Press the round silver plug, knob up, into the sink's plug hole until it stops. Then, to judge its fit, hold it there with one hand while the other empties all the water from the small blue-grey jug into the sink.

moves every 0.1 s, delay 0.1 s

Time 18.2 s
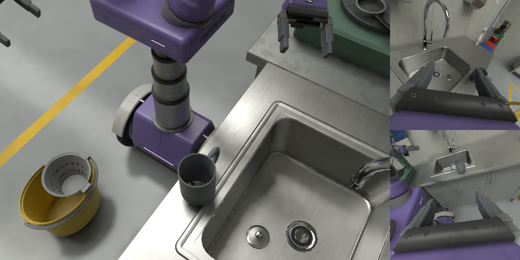C557 R401646419578548460450510414094e387580499 L565649403496531405402483498094e532565460

hold
R500502500 L500502500
R500506500e500506500 L500506500e500506500
R500511500e500512500 L500512500e499512501
R500517500e500518500 L500517500e499518501
R500521500e500521500 L500521500e501521499
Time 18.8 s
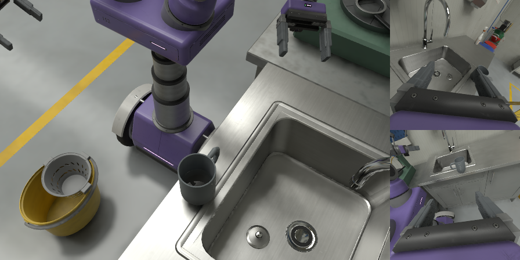C557 R401649419578548460450510414094e387582499 L565652403496531405402483498094e532567460

R500526500e499523499 L500526500e505523497
R500525500e499522499 L500525500e505523497
R500522500e499521499 L500522500e502521499
R500521500e500520500 L500520500e500520500
R500519500e500520500 L499519500e498520501
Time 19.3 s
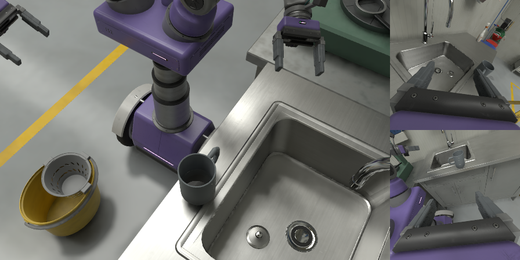C557 R401662419578548460450510414094e386594499 L565665403496531405402483498094e534579459

R500519500e500520500 L500520500e499520501
R500520500e500520500 L500520500e500520500
R500520500e500520500 L500519500e499520500
R500520500e500520500 L500519500e499520500
R500520500e500520500 L500520500e500520500
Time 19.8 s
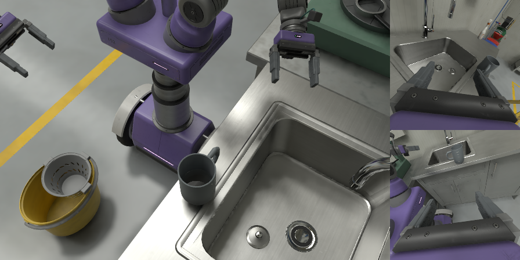C557 R401673419578548460450510414094e386605499 L565676403496531405402483498094e533590459

R500519500e500520500 L501520500e500520500
R500520500e500520500 L500521500e500520500
R500520500e500520500 L500520500e500520500
R500520500e500520500 L500520500e500520500
R500519500e500520500 L500519500e499520501
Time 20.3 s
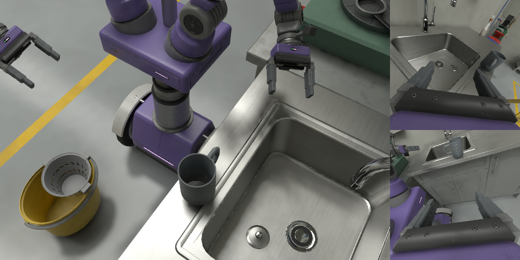C557 R401684419578548460450510414094e386616499 L565687403496531405402483498094e533601458

R500518500e501519501 L500518500e497519502
R500514500e502518502 L500514500e493517505
R500508500e502512502 L500508500e494511504
Le498504501
hold
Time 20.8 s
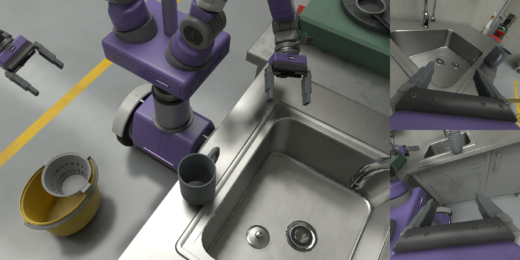C557 R401692419578548460450510414094e387626499 L565694403496531405402483498094e531611460

hold
hold
hold
R505497492499502501500 L505499498503501499495
R513493481497505503500 L511497496507503498490
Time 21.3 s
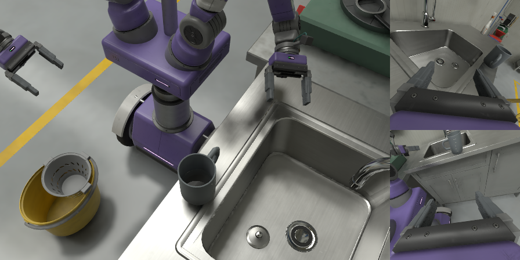C557 R401692419578548460450510414094e387626499 L565695403496532405402483498094e531611460

R523487468495507506500 L520494492511505497500
R530483458494510507500 L528491490516506495487
R535479454493512507500 L534489488519507493500
R536476454492514507500 L537487488521508493495
R538473456492515506500 L539487487522508493500
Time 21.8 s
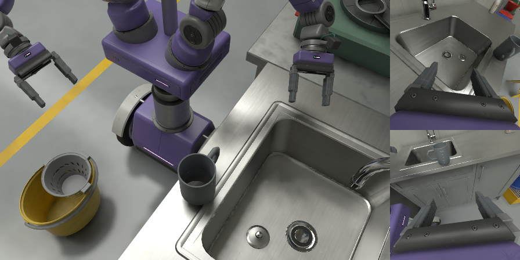C557 R416683399564550442435495424094e394621498 L579690398490557418401491506075e528609461

R539471457492515504500 L540487487522508493495
R539471459492516503500 L540487488522508493500
R540471460492517502500 L539487488522508492495
R542470462493517500500 L536487489520508493500
R543470463493518499500 L533488491518507494495
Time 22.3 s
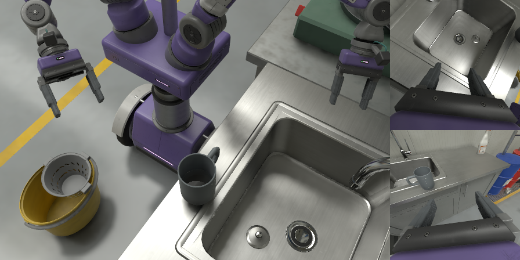C557 R438667376541544420417481447094e404617494 L600683392488586450402499520065e539615452

R546473465494518497500 L525491493513505495500
R548476467495518495500 L516494496508503497500
R550482469497519494500e542505469 L507497498
R553489473498520493500 L502499499501500499500
R557499479500520492500
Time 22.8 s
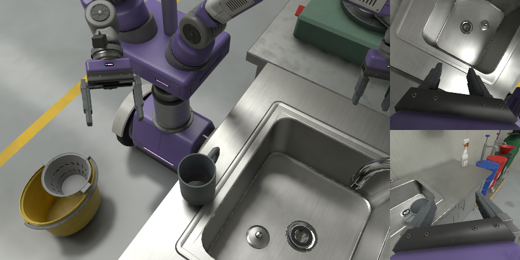C557 R463656359514535407403485480094e421617481 L610679389491594467404500527060e549623444

R557509485502520492500
R555521494504520492500
R553530502506520492500
R549538510508519494500
R544543516509518495500
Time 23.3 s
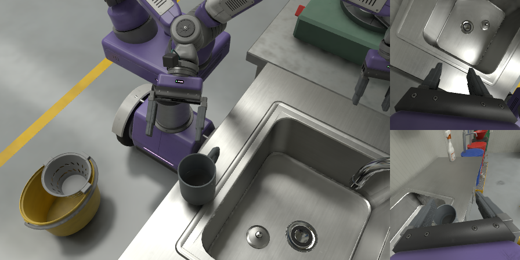C557 R493665355485543411401500517094e450629465 L610679389491594467404500526060e549623444

R537545521509517496500
R531544523508515498500
R523535519507511499500
R515523513505508499500
R506511507
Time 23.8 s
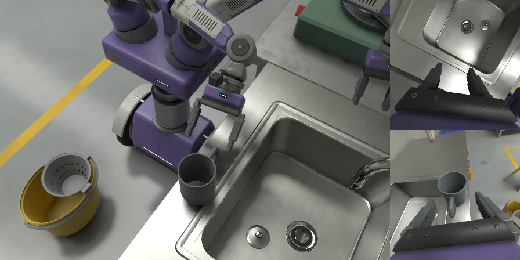C557 R510687365465556425409500542094e474648460 L610679389491594467404500526060e549623444

hold
R499500499500500500500
R500500499
hold
R500501500
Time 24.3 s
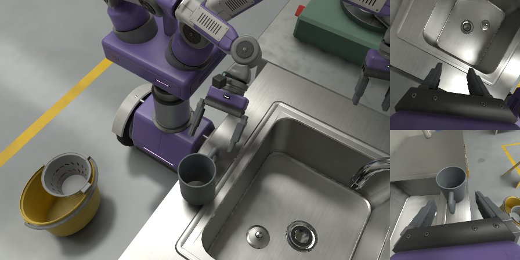C557 R511688366464557427410500544094e477651460 L610679389491594467404500526060e549623444

R499508496
R498517493
R498527490
R498532488500499500500
R498532488
